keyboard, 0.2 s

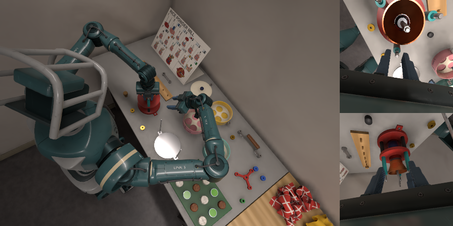R 87 833 458, -62 71 33, -46 0 -89, 52. L -40 834 483, 0 100 0, 100 0 4, 25. Base. Camera 1020, 8 90 43, 100 -9 0

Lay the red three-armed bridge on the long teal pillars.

L> a5 r27 w2
